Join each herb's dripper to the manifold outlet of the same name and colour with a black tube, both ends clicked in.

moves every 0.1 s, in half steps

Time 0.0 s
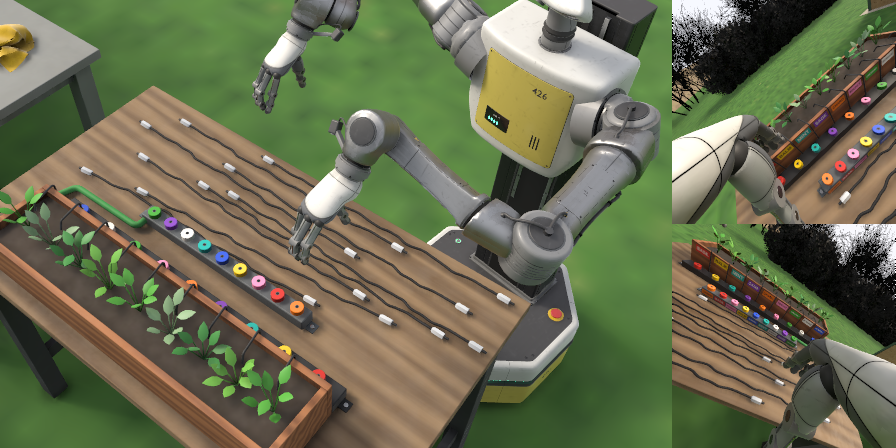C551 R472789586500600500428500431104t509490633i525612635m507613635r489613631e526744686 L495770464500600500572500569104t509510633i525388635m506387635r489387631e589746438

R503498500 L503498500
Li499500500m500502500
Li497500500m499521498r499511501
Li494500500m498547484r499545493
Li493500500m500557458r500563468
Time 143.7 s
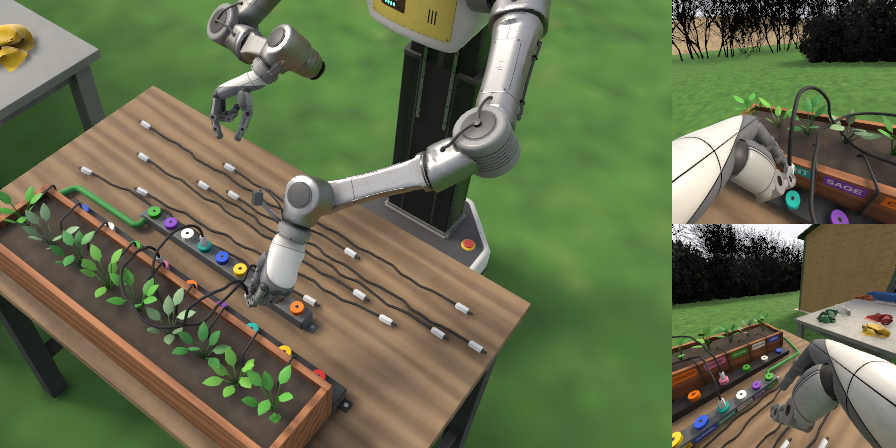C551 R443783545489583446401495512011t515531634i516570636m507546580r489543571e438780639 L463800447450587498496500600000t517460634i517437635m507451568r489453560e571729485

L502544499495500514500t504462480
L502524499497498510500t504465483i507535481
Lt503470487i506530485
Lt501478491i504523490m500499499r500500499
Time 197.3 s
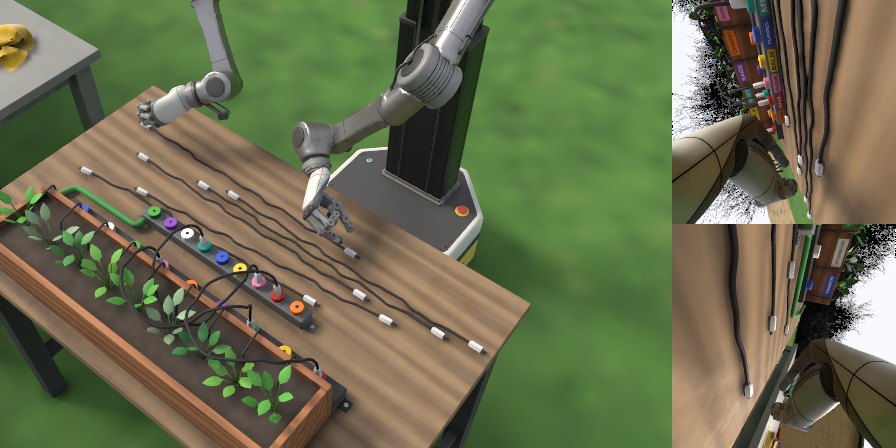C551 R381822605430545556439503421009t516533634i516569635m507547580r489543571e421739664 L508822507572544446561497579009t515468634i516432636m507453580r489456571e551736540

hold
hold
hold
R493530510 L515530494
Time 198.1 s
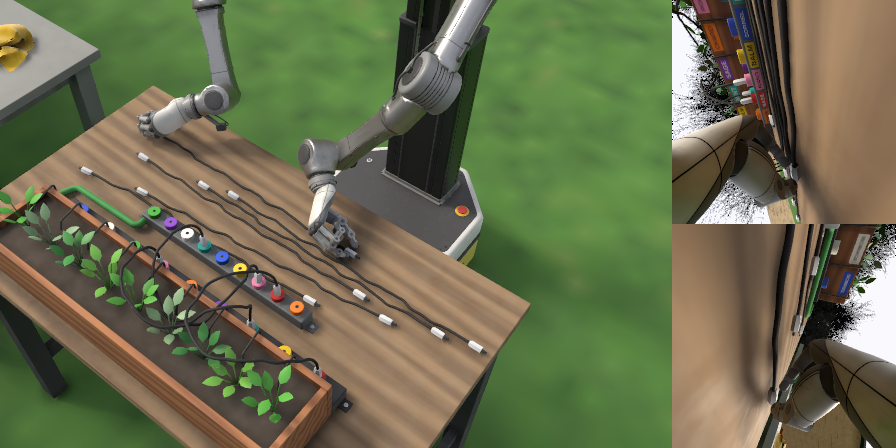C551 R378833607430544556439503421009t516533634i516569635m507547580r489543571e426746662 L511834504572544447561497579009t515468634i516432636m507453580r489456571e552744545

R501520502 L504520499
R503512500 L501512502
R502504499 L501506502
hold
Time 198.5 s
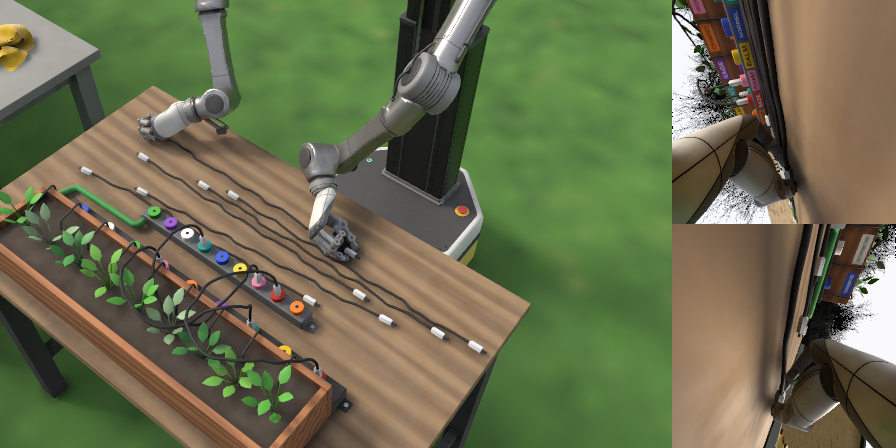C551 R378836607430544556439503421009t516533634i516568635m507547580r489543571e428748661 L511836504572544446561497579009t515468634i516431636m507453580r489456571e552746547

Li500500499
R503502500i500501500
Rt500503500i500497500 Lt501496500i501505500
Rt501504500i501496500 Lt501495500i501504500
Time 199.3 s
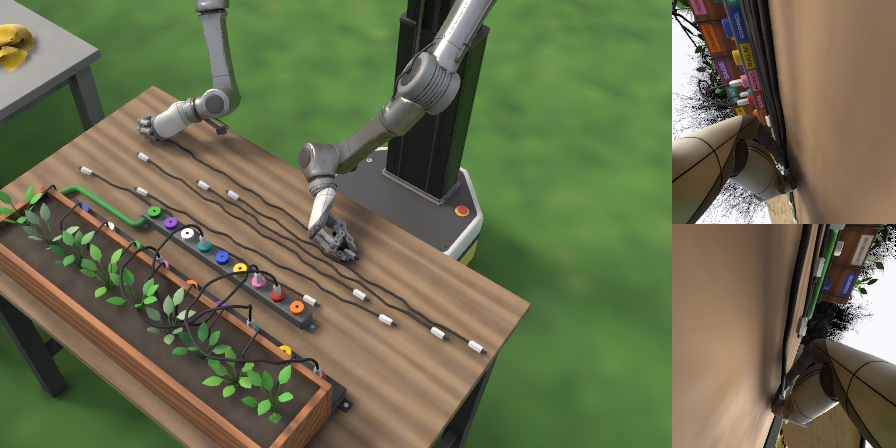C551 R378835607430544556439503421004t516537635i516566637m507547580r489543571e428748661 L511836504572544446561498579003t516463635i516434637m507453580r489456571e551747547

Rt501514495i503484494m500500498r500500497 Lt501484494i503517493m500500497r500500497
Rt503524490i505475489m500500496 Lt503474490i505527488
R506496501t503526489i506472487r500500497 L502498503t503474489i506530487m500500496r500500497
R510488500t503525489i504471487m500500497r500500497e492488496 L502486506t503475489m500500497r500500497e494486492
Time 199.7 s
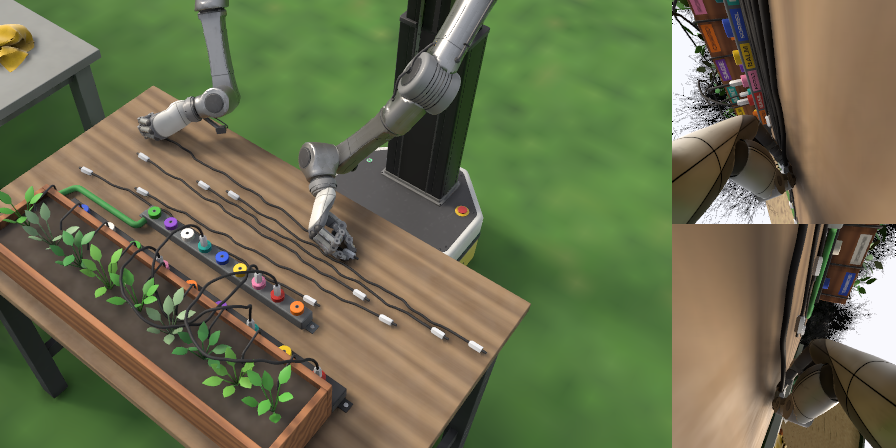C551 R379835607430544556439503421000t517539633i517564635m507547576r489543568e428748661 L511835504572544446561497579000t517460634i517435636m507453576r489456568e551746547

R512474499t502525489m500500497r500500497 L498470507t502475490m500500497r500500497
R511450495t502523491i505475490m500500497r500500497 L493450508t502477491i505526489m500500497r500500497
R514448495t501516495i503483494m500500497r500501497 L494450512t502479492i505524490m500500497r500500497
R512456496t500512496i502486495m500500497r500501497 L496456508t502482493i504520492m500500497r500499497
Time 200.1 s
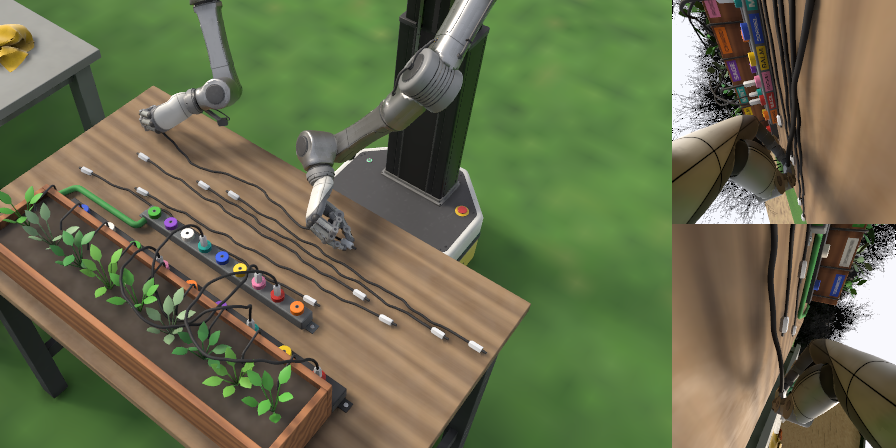C551 R380827606430545555439503421001t517539634i517564635m507547573r489544564e424743663 L509827506571545446561497579000t517460634i525438636m507453572r489456564e552740542

R509472499t500516495i503483494m500500497r500501497 L499474506t502479492i501522490m500500497r500499497
R504486499t500512496i502487496m500500497r500501497 Lt501487495i493514494m500500497r500499497
Rt499512496m500500497 L503496500t502489496i496512495m500500497
Rt499512496m500501498r500501499 Li495512495m500499498r499499499
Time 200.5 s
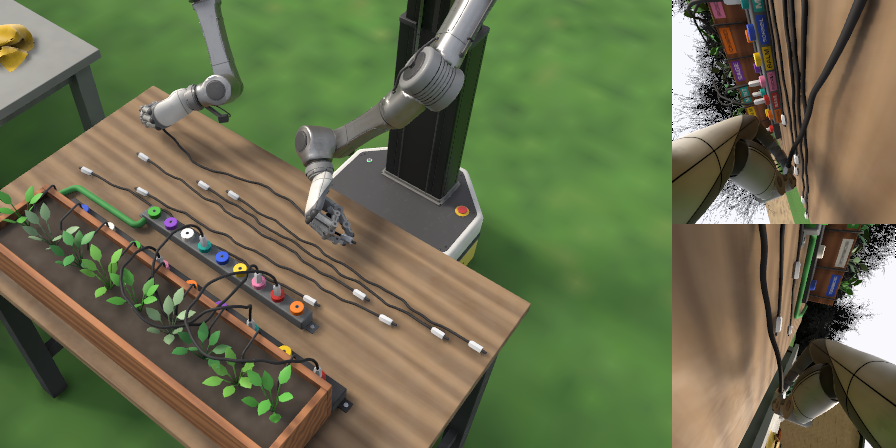C551 R381824606430545556439503421001t517538634i517564636m507547569r489545561e422741664 L509824506572545446561497579001t516462634i518437635m507453569r489455561e552738541

Rt499512496m500501498r500502499 Lt503487496i500511496r499498499
Rt499512496 Lt503486496m500499499
Rt498512496
Rt498512496
Rt498513495
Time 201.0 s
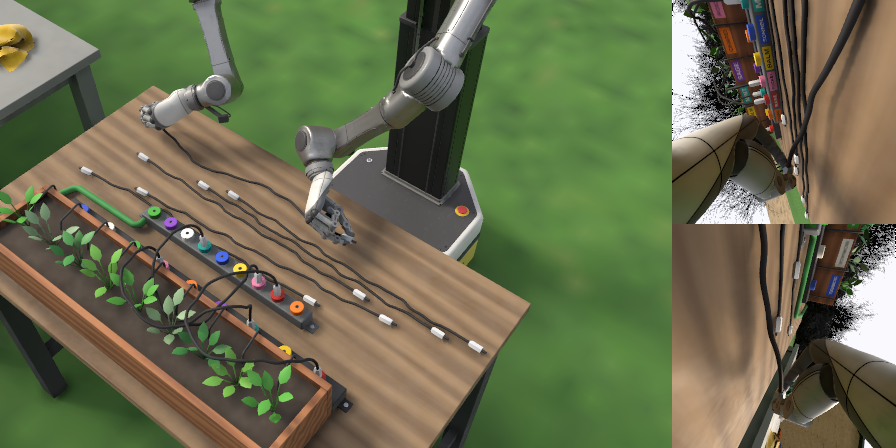C551 R381824606430545556439503421002t517538634i517564636m507548567r489547560e422741664 L509824506572545446561497579001t517462634i517437635m507451567r488453560e552738541

R504488499498502497500t498517494i503481493 L503492500502498503500t504482493i503517494
R508474497495504494500t498518493 L503482500506496508500t504481493
R512450493488508487500t498519493i503480492e479466508 L503464500509492516500e514466472
R519428489481512481500t498519493i504480492e469452515 L503448500514488522500i503518493e525452460
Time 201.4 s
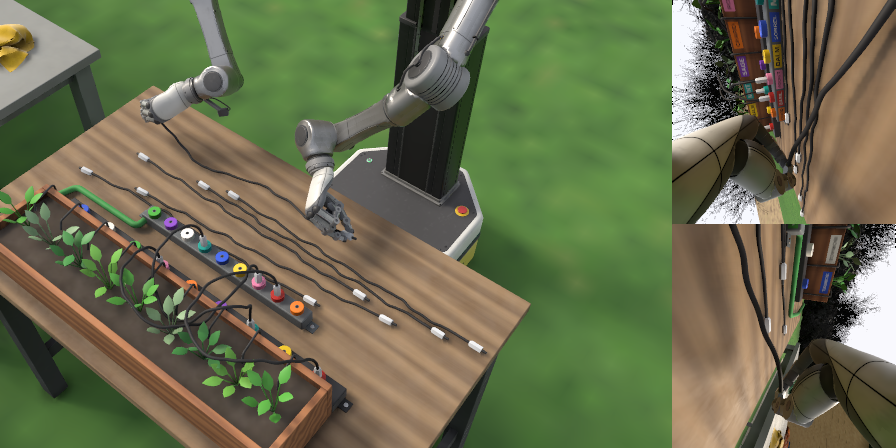C551 R383818604436553555436503423001t517539634i517564635m507548567r489547560e420738665 L509820506570552451558497581001t517461634i517436635m507451567r488453560e554734537

R525414484478516476500t498522492i504478491e470448520 L503434500517484527500t504479492i504521491e536448454
R533412481477518475500t499526489i505474488e474452519 L502430503520482530500t504475490i504525489e544450455
R538412477476518473500t499530487i505470486e479456515 L501428504520482530500t505471487i504529486e546450461
R543414474476516473500t500534484i506467483e484460512 L502430506520482530500t506467484i503532483e549458465
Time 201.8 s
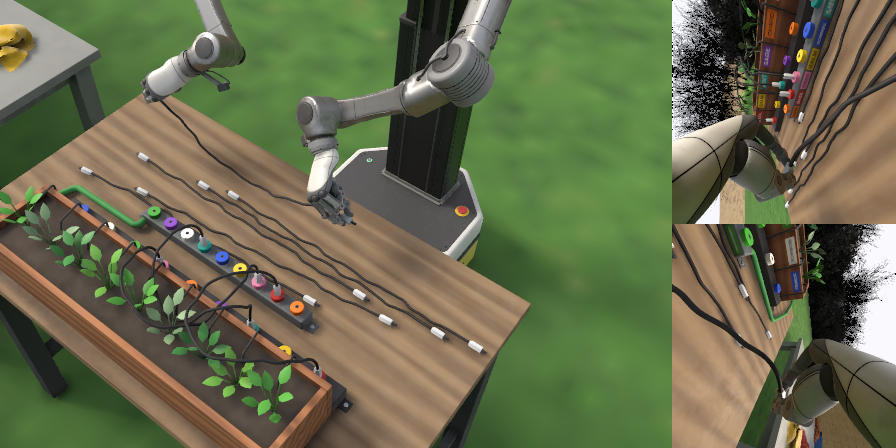C551 R390801600453572551428503431001t517539634i517563635m507548567r489547560e414727671 L509807508561572468549497587000t517460634i520437635m507451567r488453560e563723528

R544414473476516473500t501537481i507463480e486464508 L502430506520482530500t506464482i503536480e549458469
R546412474476518473500t501539479i507462478e488466507 L502430506520482530500t507462479i506538478e549458472
R544414475477518472500t501539479e489468505 L502432506520484530500t507462479i507537479
R544416475477518472500t501538480e491470501 L503432508520484530500t507462480
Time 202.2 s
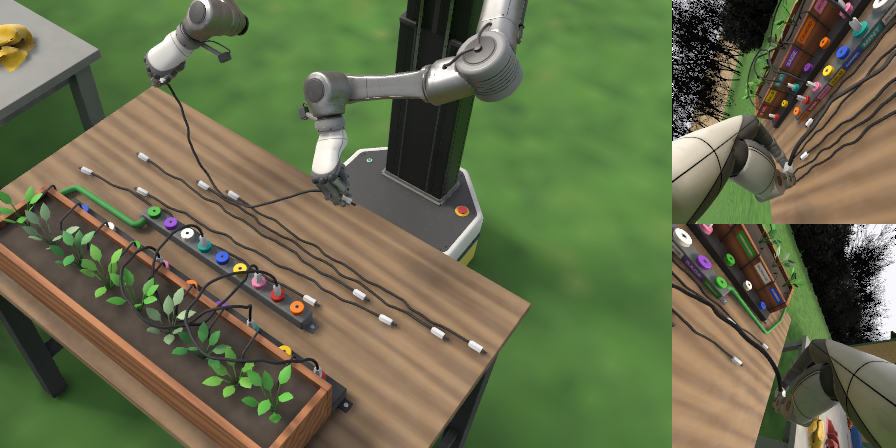C551 R400784594474588541421506439000t517540633i518563635m507548567r489547560e411719674 L508793510546588486539494592000t517459633i517437635m507451567r488453560e574714521

R547420473476518473500t500538480e493474498 L504432509520482530500t507463480i508538479
R550426471476518473500t500538480 L504434509518482529500
R552434467476518473500t500538480 L503434508520482530500
R557442463477516472500t500538480 L501436509520482530500
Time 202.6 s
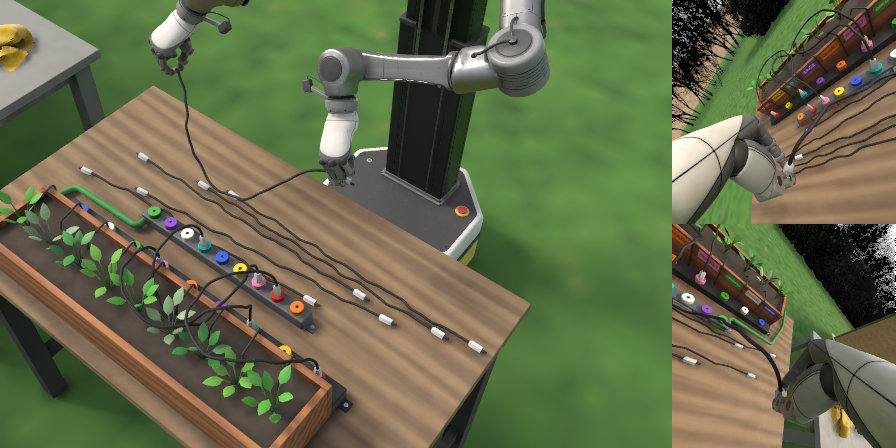C551 R411770587496596526416511448000t517540633i517563635m507548567r489547560e410715674 L507780512526596503529489595000t517459633i517436635m507452567r488453560e586708518

R561448458477516472500t499534483i506465481 L500436510520484530500t507464481i508538479
R564454456476516473500t497527488i505472487m500501499r500500499 L498438511520484530500t506467484i507535482
R566458455476516473500t495519493i503480492 L494438512520484530500t505471487i506531485
R567460456476516473500t495519493e507510472 L491442514520482530500t505475489i505528487e536482499
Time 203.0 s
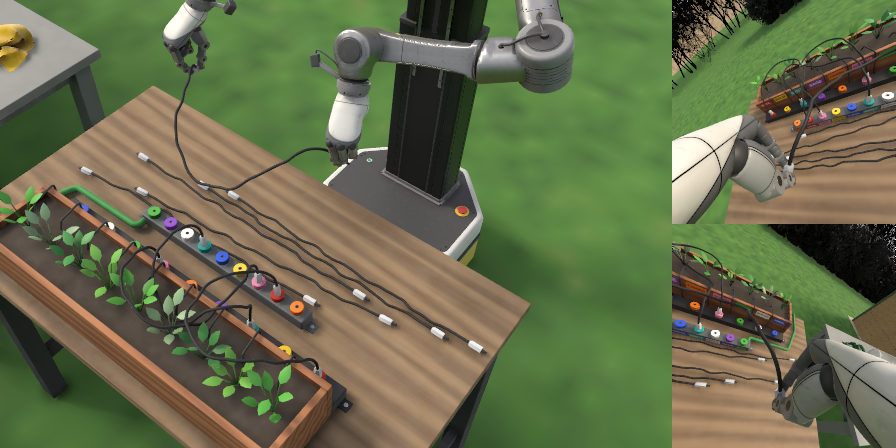C551 R425761576518598508413519455001t517539634i517563635m507549566r489547559e411716670 L505767515503598519521481596000t517460633i517436635m507451567r488453560e597705517

R566460455476518473500t494518493e509512471 L487442517520482530500t504483493i503520492
R566462455476518473500t495520492m500500501r500500501e510518470 L486444518520484530500t504484494i503519493
R567464456476516473500t495522491i504478491e512522472 L486448518520484530500t504483494
R564466459477514475500t496526489i505474488 L486450518518484529500t504483494
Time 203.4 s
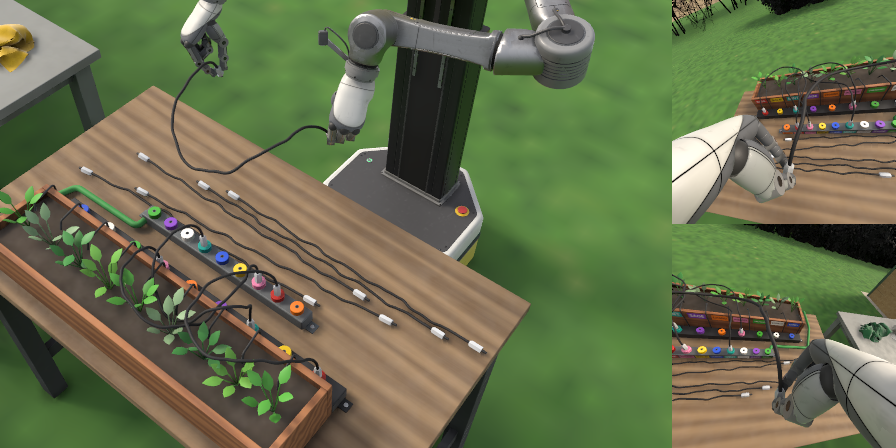C551 R439754566536593488412529461001t517539634i518563635m507549567r489547560e412719665 L501756519479593531514471595000t517460633i518436636m507451567r488453560e604702517

R550472466481512481500t496530487i505470486 L489458513514488522500
R535482477488508487500t497533484i505467483 L493470510509492516500
R520490490491504491500t497535482i506465481 L496484508504496509500
Rt495528488i505472487 L498492504504498505500
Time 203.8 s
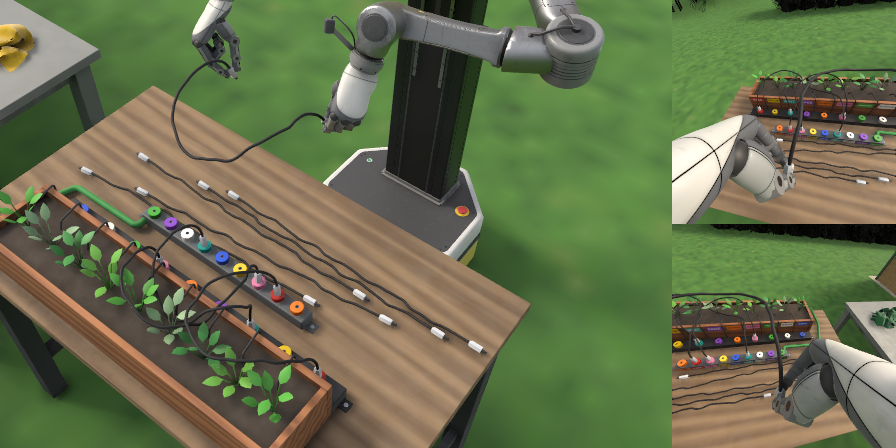C551 R446750561543588479413533463000t517540633i518563635m507549567r489547560e414723661 L499751521468588535512467594000t517460633i518436636m507451567r488453560e607702517

Rt493519493i503480492m500500499r500500499 L500498503501500502500
R500498503t493518493i502481493 Lt505483494
Rt494518493 Lt505483494
R501498502t494519493m500500501r500500501 Lt505483494
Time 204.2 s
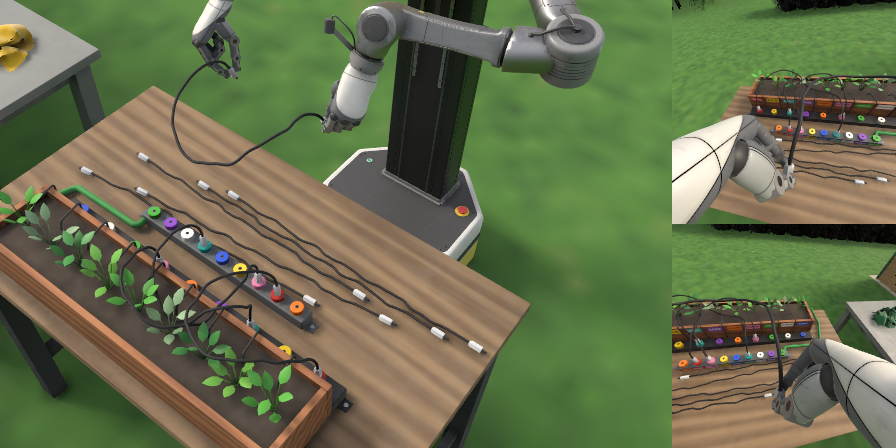C551 R446750561543588479413533463001t517539633i518564636m507549566r489547559e414723662 L499751521468588536512467593000t517460633i518436636m507451567r488453560e608702517

Rt494518493i503480492 Lt505483494i502520492
R500498503t493518493 L501498504t505483494
Rt494518493 Lt505483494
Rt493518493 Lt505483494
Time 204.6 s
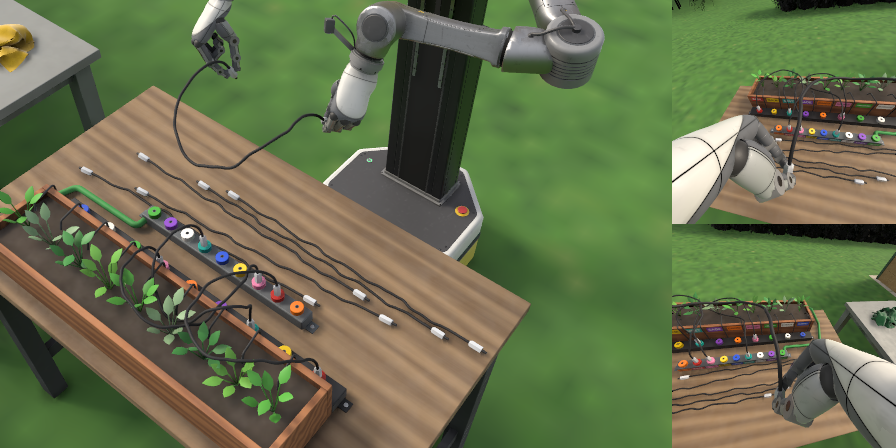C551 R445750561543588479413533463001t517539633i518564636m507549567r489547560e414723662 L499751521468588536512467593000t517460634i517436636m507452567r488453560e608702517

Rt493518493 Lt505483494
Rt494518493 Lt505483494
Rt494518493 Lt505483494
Rt494518493 Lt505483494 B501501500
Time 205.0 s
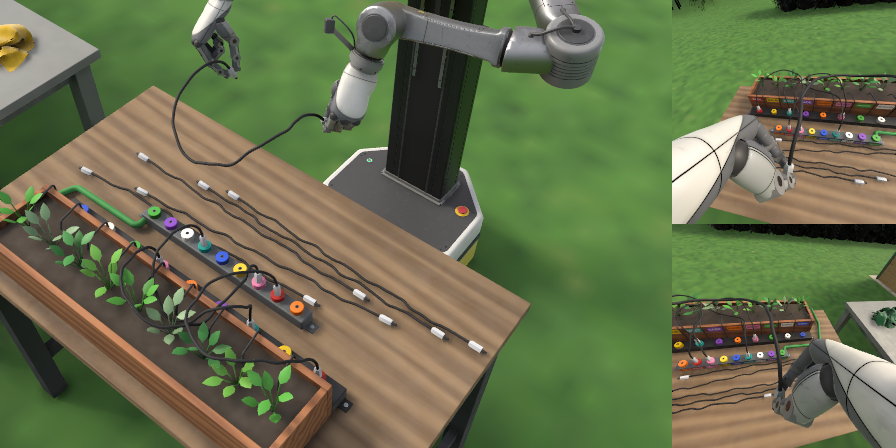C551 R445750561543588479413533463001t517539633i519564636m507549567r489547560e414723662 L499751521468588536512467593000t517460634i517436636m507451567r488453560e608702517

Rt494518493 Lt505483494 B505508500
Rt494518493 L501500502t505483494 B513519500
R505500496t494518493 Lt505483494 B521531499
Rt494518493 Lt505483494 B527540499
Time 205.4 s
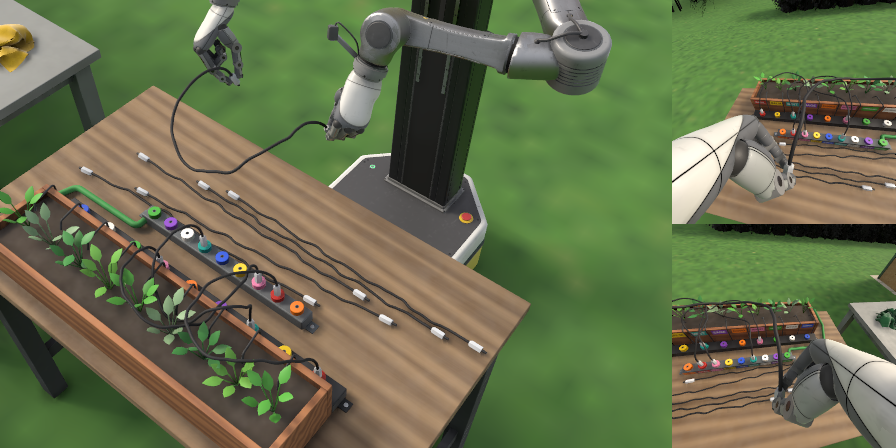C551 R448750552543588478413533463001t517539633i519564636m507549567r489547560e417723654 L501750512469588535512467594000t517460634i517436636m507452567r488453560e610702509

Rt494518493 Lt505483494 B532547500
Rt494518493 Lt505483494 B535551500
Rt494518493 Lt505483494 B536552499
Rt494518493 Lt505483494 B534550499
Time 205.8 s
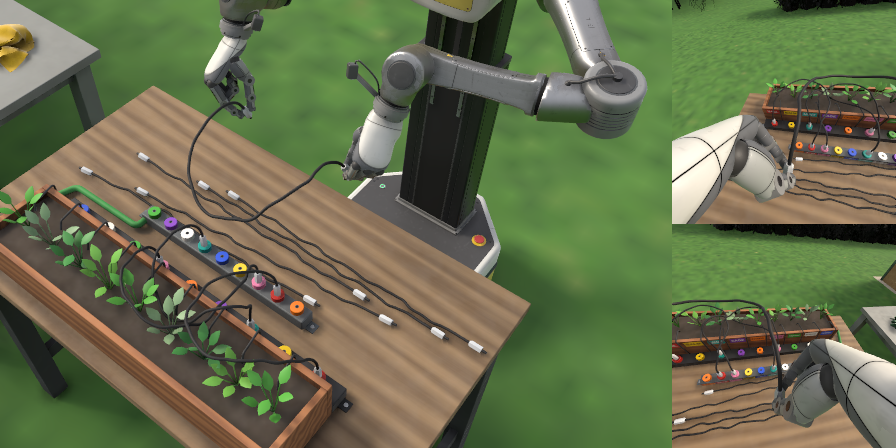C551 R457750526543588479413533463001t517539633i519564636m507549567r489547560e425723631 L510751486468588536513467593000t517460633i517436636m507452567r488453560e618702486

Rt494518493 Lt505484494 B531545500
Rt494518493 Lt505484494 B525537500
Rt494518493 Lt505484494 B518526500
Rt494518493 Lt505484494 B510515500
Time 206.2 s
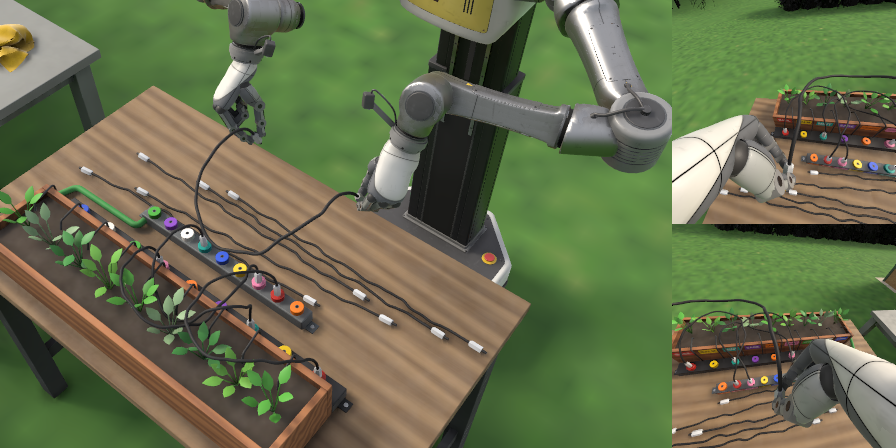C551 R463750510543588479413533464001t517539633i519564636m507549567r489547560e431723613 L515751469468588536513466593000t517460633i517436636m507452567r488453560e624702468

Rt494518493 Lt505484494
Rt494518493 Lt505484494
Rt494518493 Lt505484494
Rt494518493 Lt505484494
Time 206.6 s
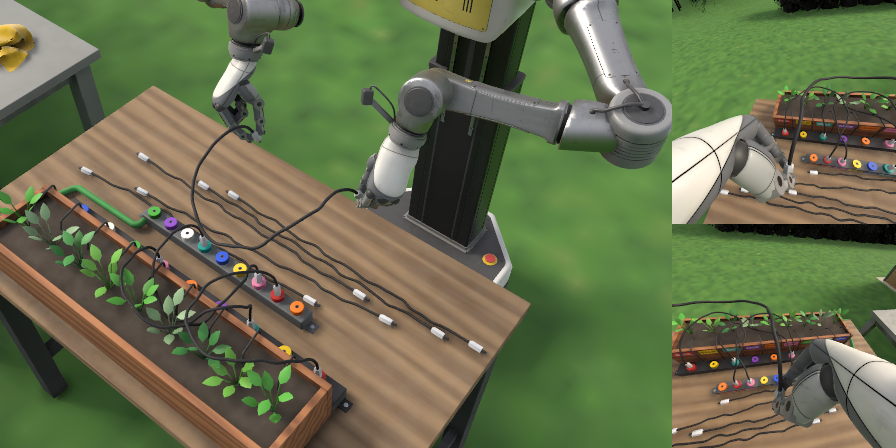C551 R462750511543588478413533463001t517539633i519564636m507549567r489547560e431723611 L515750471468588535513467594000t517460633i517436636m507452567r488453560e624702466

Rt494518493 Lt505484494
Rt494518493 Lt505484494
Rt494518493 Lt505484494
Rt494518493 Lt505484494
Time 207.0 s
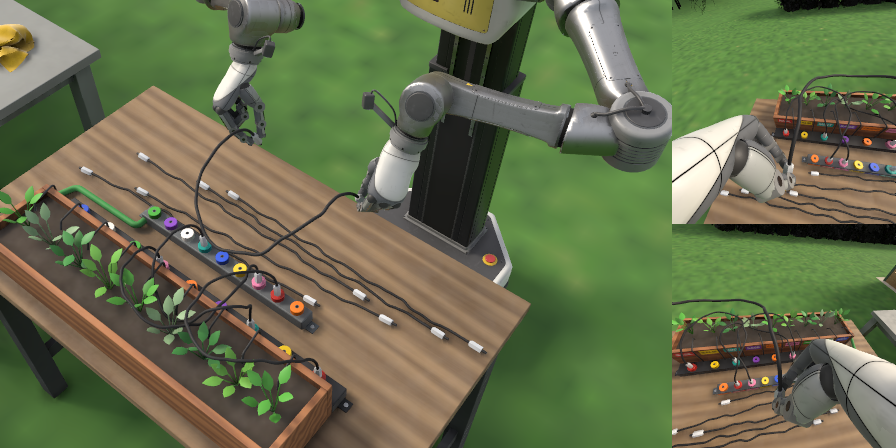C551 R462750510543588479413533463001t517539633i519564636m507549567r489547560e431723611 L515751470468588536513467593000t517460633i517436636m507452567r488453560e624702466

Rt494518493 Lt504484494
Rt494518493 Lt504484494
Rt494518493 Lt504484494
Rt494518493 Lt504484494
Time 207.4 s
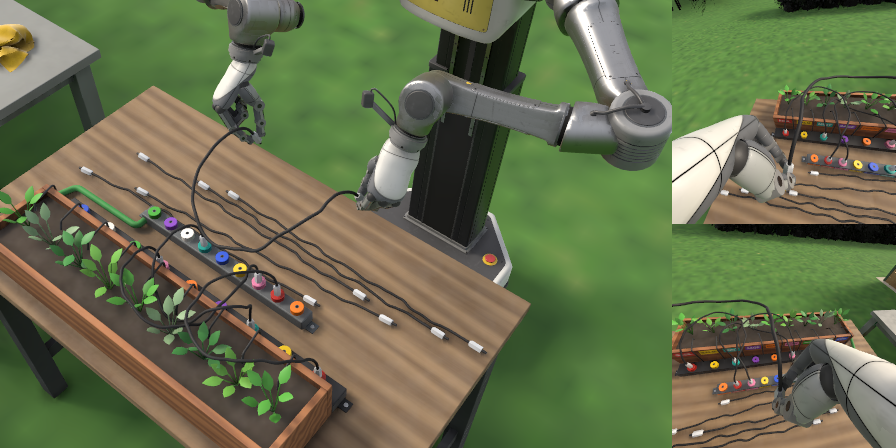C551 R462750510543588479413533463001t517539633i519564636m507549567r489547560e431723611 L515751470468588536513467593000t517460633i517436636m507452567r488453560e624702466

Rt494518493 Lt504484495
R501498502t494518493 L501498502t504484495
R498502494498502501500t494518493 L492500493497498502500
R494510485496506505500t494518493 L480506480495498504500t504484494
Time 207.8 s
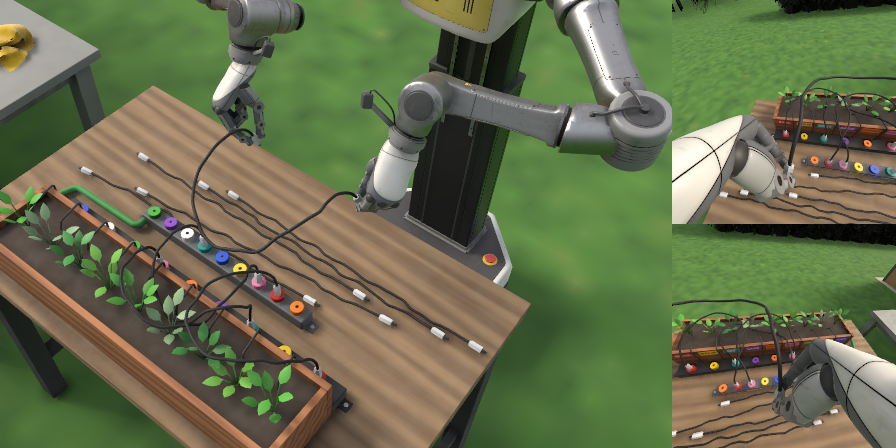C551 R462751509542588478413533464001t517539633i519564636m507549567r489547560e431723611 L514751469467588534512468594000t517460634i517436636m507452567r488453560e624702466

R485520469494512509500t494518493 L462516458491496509500t504484494
R479530454491516511500t494518493 L446522440488492511500
R477540448489520513500t494520492i502479491m500499500 L439530430485490513500t505480492i505524490
R478550449488522514500t495524490i503475489 L434536429485490516500t505476490i505528487e450544506
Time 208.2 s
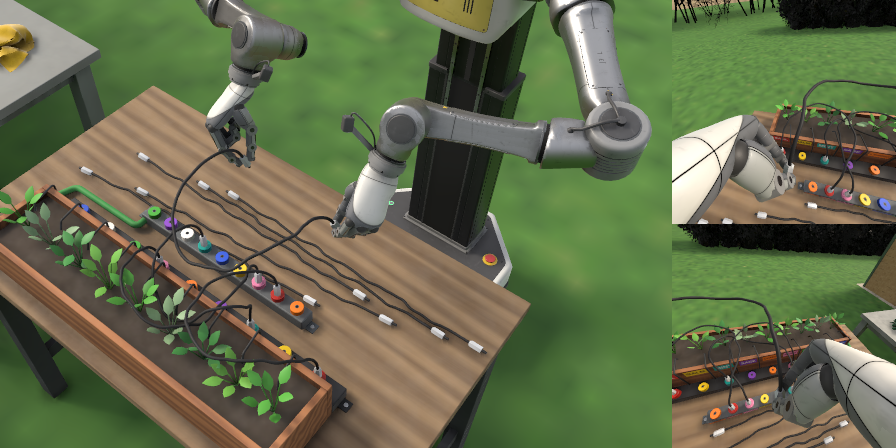C551 R457758499532589468407524473001t517539633i517563635m507549568r489547560e435728605 L502757455459588526510476597000t517460634i517436636m507452567r488453560e617709466

R485562459488522514500t496528487i505471486 L437548434485490516500t505472488i506531485e448552510
R492570469488522514500t496532485i506467483 L442560441483490517500t506469485i507535482e452560515
R496578478489522515500t497535482i506464480 L449578450483490517500t506465482i507538478e456572522
R500582483489522515500t498538480i507461477 L455588459483490517500t507464481i508539477e458578528
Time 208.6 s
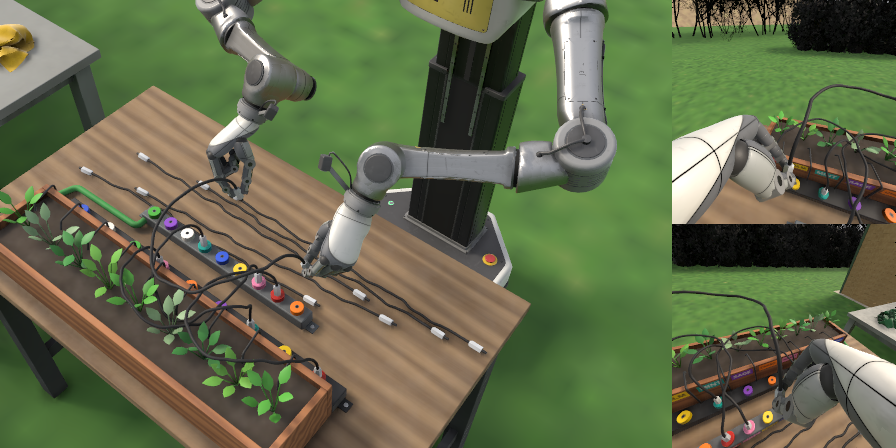C551 R454773492517589458402513487000t517540633i518563636m507548568r489547560e441737600 L490770443449585514506487599000t517459633i517436635m507451567r488453560e607719469

R501584484488522514500t497538480 L460596465483490515500t507464481e459584535
R501586484488522514500t497537480 L465600469483490515500t507464481e456588542
R499584486488520514500t497537480 L470598475485490516500e460586547
R498580487489520513500t497537481 L475594479485492516500e462580550
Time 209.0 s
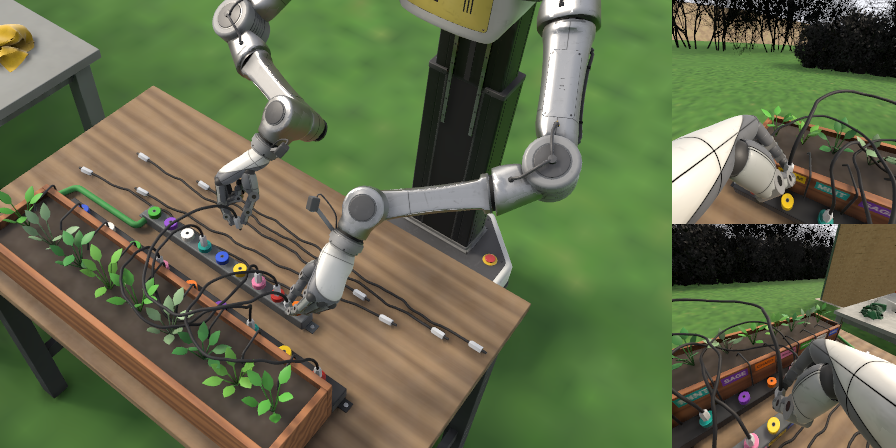C551 R453791488502587450400503501000t517540633i518564635m507548568r489547560e449748598 L482791435440580502500497600000t517459633i517436635m507451567r488453560e600736477

R497578490491518511500t497537481 L482586486486492515500e465576550
R496572491491516511500t497537481 L490578490487492512500e468568551
R496556495493512510500t497537480 L496560495488494511500e473552542
R499536498495508506500t497537480 L499540498493496508500
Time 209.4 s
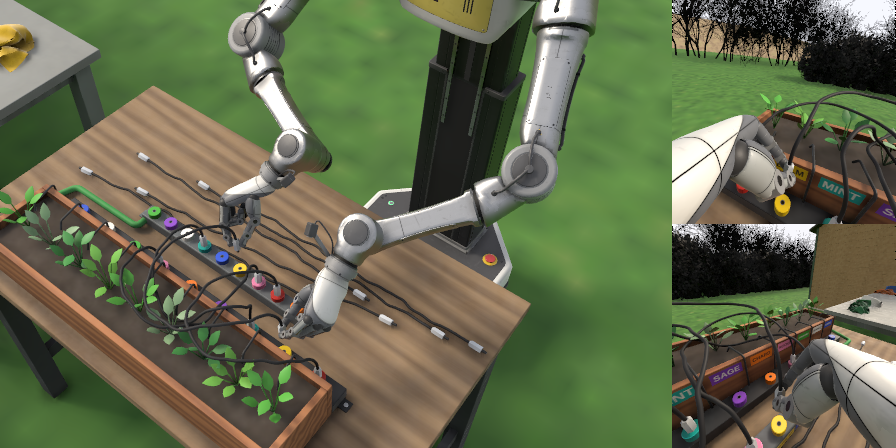C551 R451804485491584446401496511000t517540633i518563635m507548568r489547560e458755595 L479805433435575494496505600000t517459633i517436635m507451567r488453560e594749486

R500516500497504502500t496535482i506462479 L500518500496496505500t506467483i508538479
R501504502498502501500t494528487i505469484m500501499r500500499 Lt505474489i506531485m500499499
Rt492520492i503476490m500501498 Lt504482493i504524490r500500499
Rt493517494i502480492m500500499 Lt504485495i504520492
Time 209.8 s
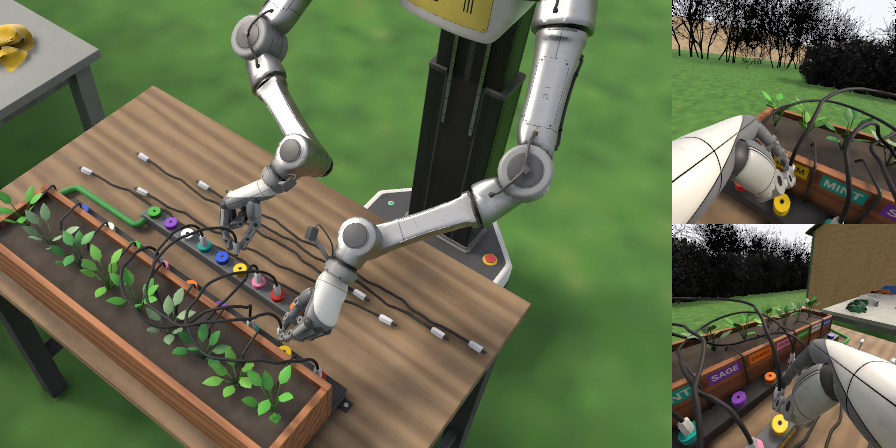C551 R451806485489583445401496513000t517540633i525563636m507549566r489547559e459756594 L479807432434574492495506600000t517459633i524437636m507451566r488453559e593751488

Rt493517494i499482493 Lt504485495i500521491
Rt494518493i496485494m500500501 Lt505485495i497521491m500501501r500500501
Rt494519493i502482493r500500501 Lt505483494i501520492
Rt494519493 Lt505482494i502519493
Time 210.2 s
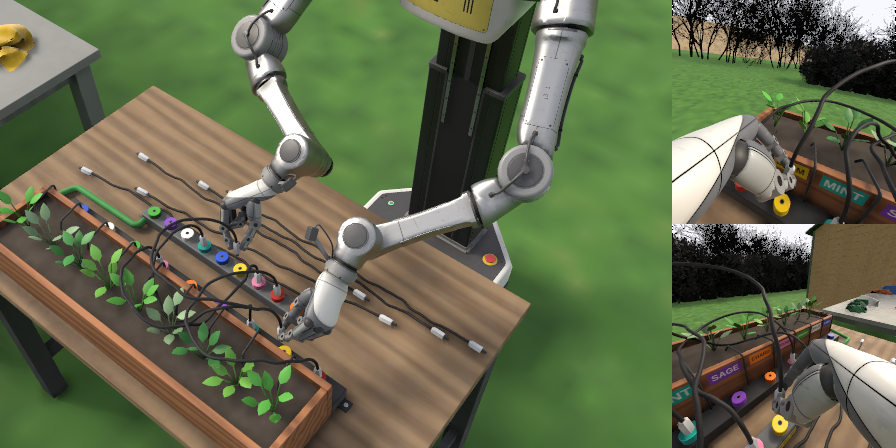C551 R451806485489583446401496512001t517539634i518563635m507549567r489547560e459756594 L479807432433574492495506600001t517461634i519437635m507451567r488453560e593751488

Rt494519493 Lt506482493i501519492
Rt494519493i503481493 Lt506482494
Rt494519493 Lt506482494i503519493
Rt494519493 Lt506483494
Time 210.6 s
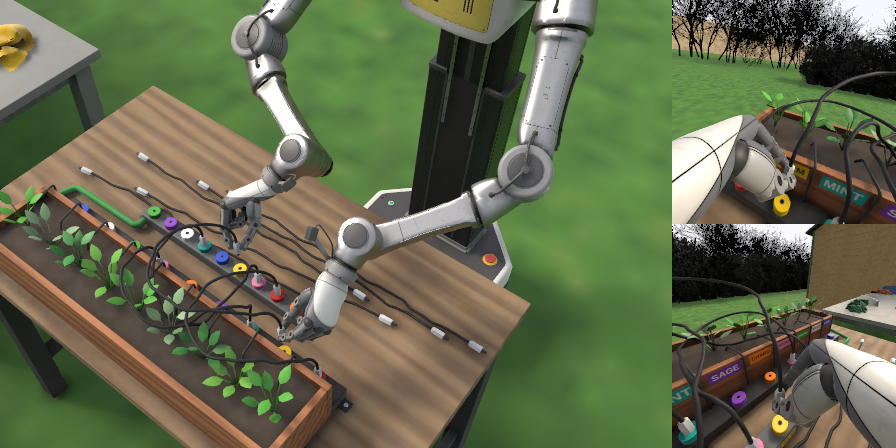C551 R451806485489583446401496512001t517538634i517563636m507549567r489547560e459756594 L479807432433574492495506600001t517461634i517437635m507452567r488453560e593751488

Rt494519493 Lt506482494
Rt494519493 Lt506482494
Rt494519493 Lt506482494
Rt494519493 Lt506483493
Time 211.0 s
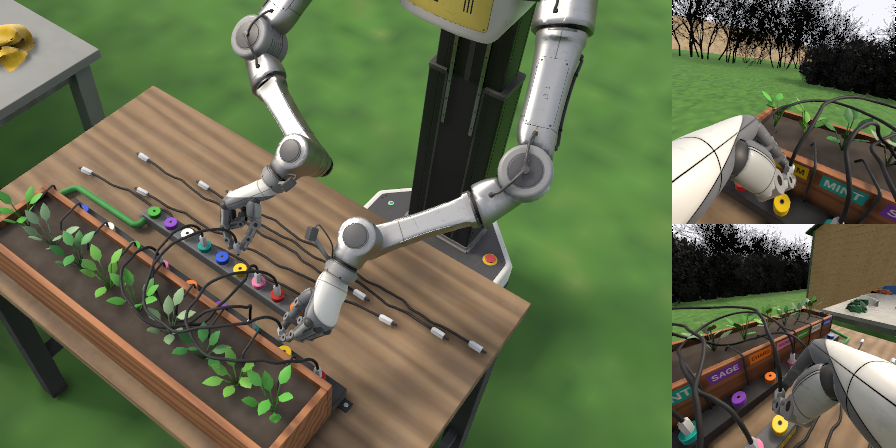C551 R451806485489583446401496512001t517539634i517563636m507549567r489547560e459756594 L479807432433574492495506600001t517461634i517436636m507452567r488453560e593751488

Rt494519493 Lt506483494
R501498502t494519493 Lt506483494
Rt494519493 Lt506483494
Rt494519493 Lt506483494
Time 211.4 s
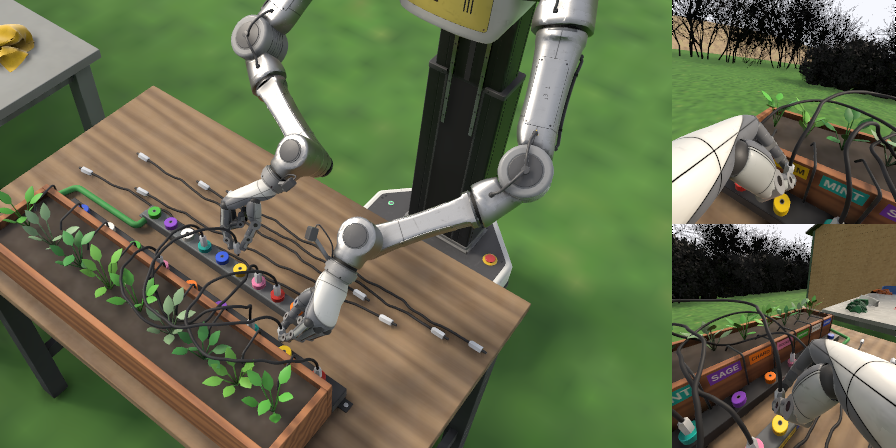C551 R451806485489583446401496512001t517538634i517563636m507549567r489547560e459756594 L479807432433574492495506600000t517461634i517436636m507452567r488453560e593751488

Rt494519493 Lt506483494
Rt494519493 Lt506483494
Rt494519493 Lt506483494
Rt494519493 Lt506483494
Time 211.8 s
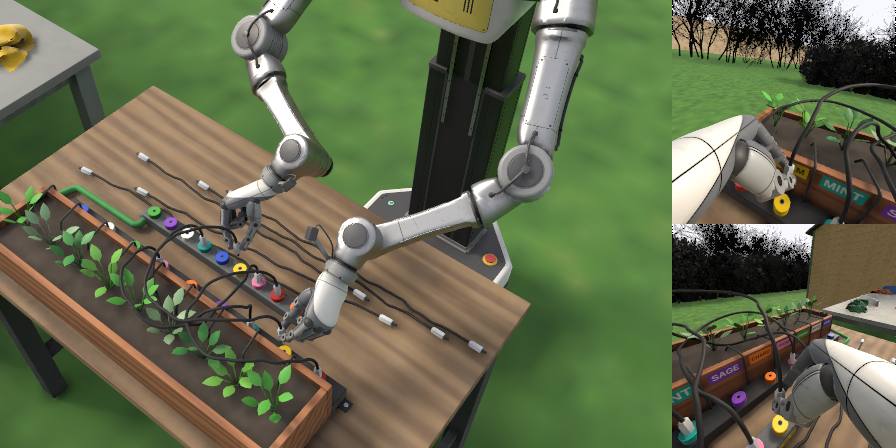C551 R451806485489583446401496512001t517538634i517563636m507549567r489547560e459756594 L479807432433574492495506600000t517461634i517436636m507452567r488453560e593751488

Rt494519493 Lt506483494
Rt494519493 Lt506483494
Rt494519493 Lt506483494
Rt494519493 Lt506483494
